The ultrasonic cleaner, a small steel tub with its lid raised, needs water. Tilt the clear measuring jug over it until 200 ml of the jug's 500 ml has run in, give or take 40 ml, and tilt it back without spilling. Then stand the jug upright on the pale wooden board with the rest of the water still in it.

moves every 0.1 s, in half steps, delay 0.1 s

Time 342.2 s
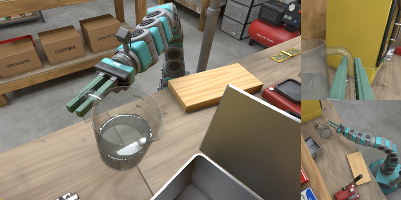C545 R464567307455501411411496545012e505575430

R523458435501484510500e484520434
R529446461506492522500e511510449
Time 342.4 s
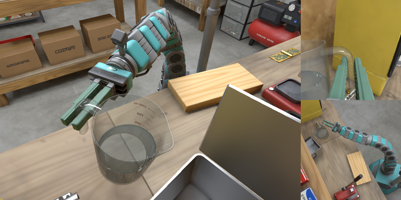C545 R466564299461501408408491538012e503578423

R534448480510496526500e526504457
R536456486510498526500e536500465
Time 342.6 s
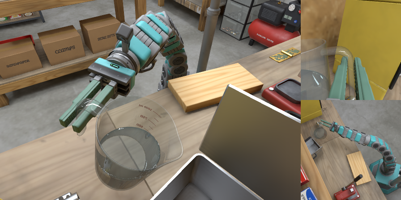C545 R470559296463502407409479536012e505578419

R532460488510500524500
R528466491510500524500
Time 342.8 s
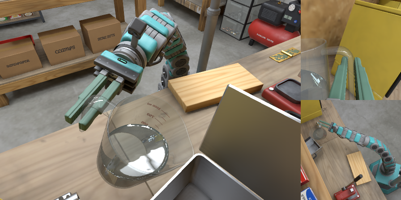C545 R473555295462503407412468535011e509578415

R531472490510500524500
R525476491509500521500
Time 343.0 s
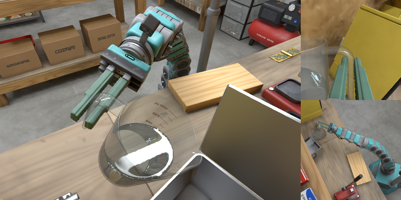C545 R477552293462503407416458533011e513578412

R523482492507500520500
R520482493507500520500
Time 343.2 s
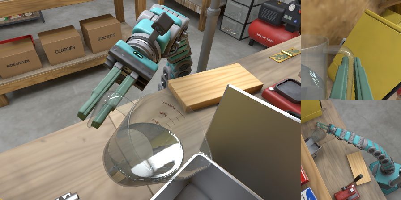C545 R479551292462503407420449531010e516578410

R516488495506500515500
R511492497502500508500
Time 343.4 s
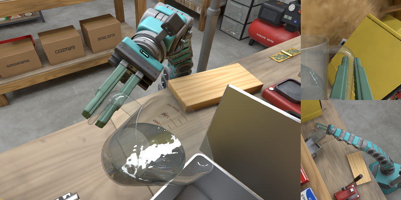C545 R482550291462503408424443530010e518579408

R503492502503500504500
hold
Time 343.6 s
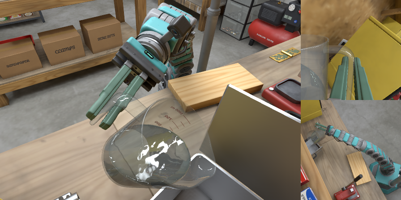C545 R482550291462503408425440529010e519579407

hold
hold
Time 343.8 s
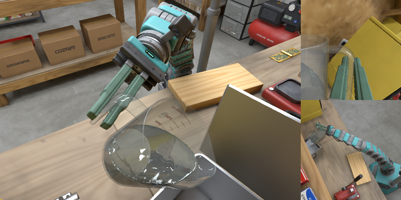C545 R482549291462503408425440529010e519579407

hold
hold
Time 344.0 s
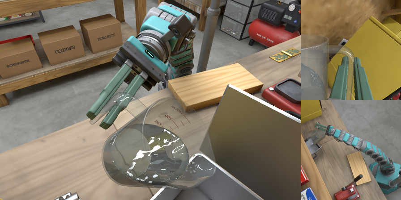C545 R482549291462503408425440529010e519579407

hold
R497494505
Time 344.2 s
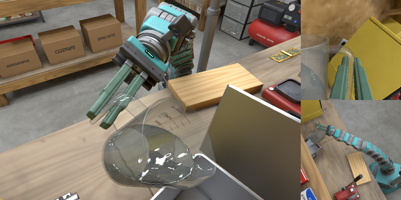C545 R482549291462503408425440529010e519579407

hold
hold
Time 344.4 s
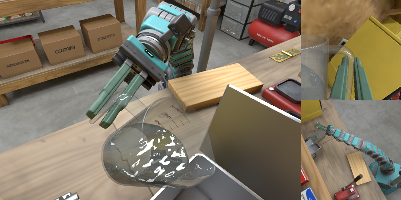C545 R482549291462503408425440529010e519579407

R500496504
hold
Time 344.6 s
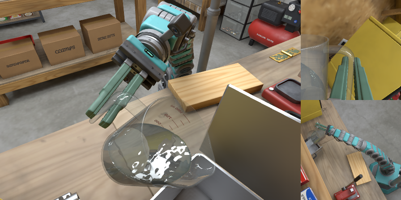C545 R482549291462503408425440529010e519579407

hold
hold
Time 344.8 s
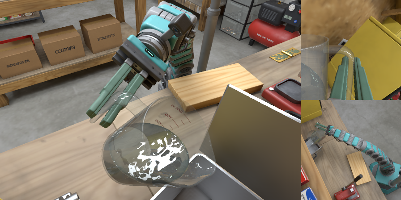C545 R482549291462503408425440529010e519579407

hold
hold
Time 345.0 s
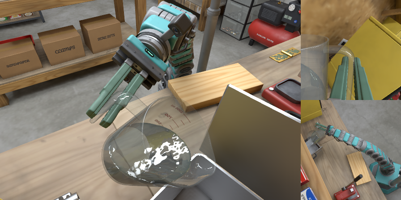C545 R482549291462503408425440529010e519579407

hold
R498496503501500498500
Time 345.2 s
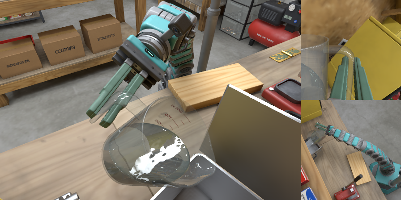C545 R482549291462503408425440529010e519579407

hold
hold
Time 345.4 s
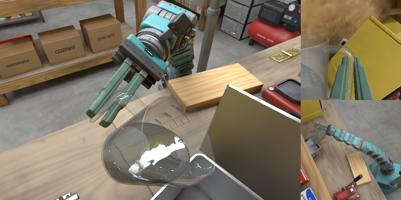C545 R482549291462504408425440528010e519579407

hold
hold
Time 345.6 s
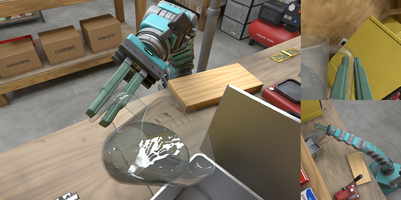C545 R482549291462504408425440528010e519579407

hold
hold
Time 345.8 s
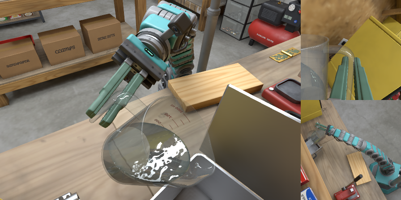C545 R482549291462504408425440528010e519579407

hold
hold
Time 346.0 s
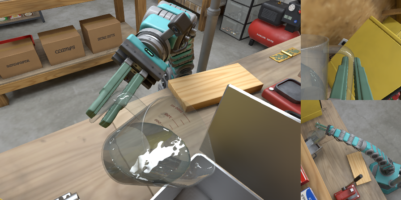C545 R482549291462504408425440528010e519579407

hold
hold
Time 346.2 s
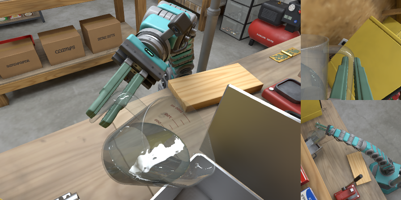C545 R482549291462504408425440528010e519579407

hold
R503498504499502502500
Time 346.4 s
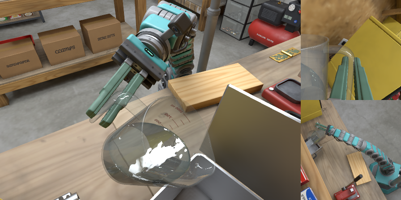C545 R482549291462504408425440528010e519579407

R506498501501502507500
R510500499504502514500
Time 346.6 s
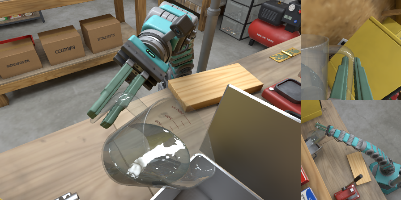C545 R483549291461503408428437529010e520579407

R513500498505502516500
R515498497505502516500
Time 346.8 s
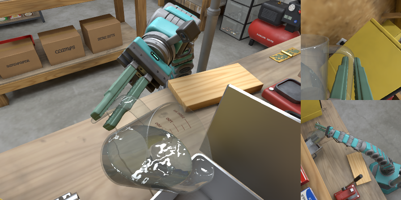C545 R484550290460502408433432528010e521579407

R514496499506500517500
R513494498506500515500
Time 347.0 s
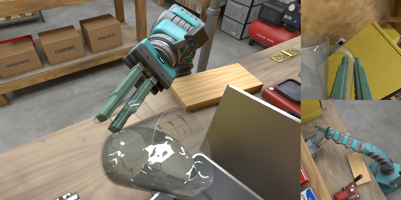C545 R486550289459502409438426526010e522579407

R508492498503502511500
R508494498501502510500
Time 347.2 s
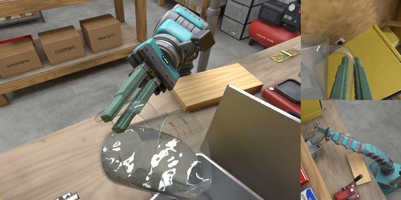C545 R487549289459501409442423526010e523579406

R507494499502500508500
R504494500502500505500
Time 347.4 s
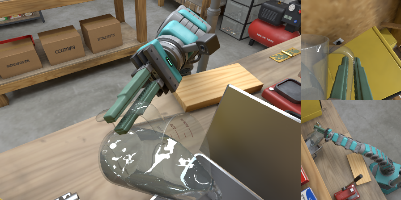C545 R488549288458500409445420525010e524579405

R504494500501500503500
R504498500503500504500
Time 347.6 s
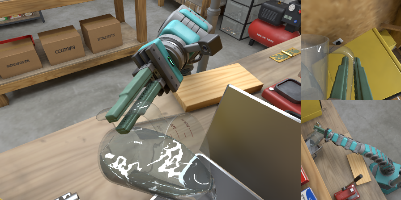C545 R489549288458500409446419524010e525579405

R503496502503500504500
R503494502501500503500
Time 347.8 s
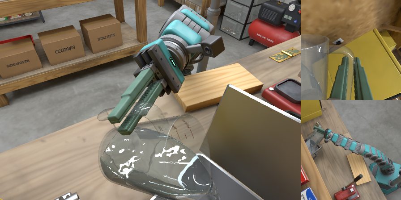C545 R489549288458501409448418523010e525579404

R503494502501500503500
R503494502502500505500
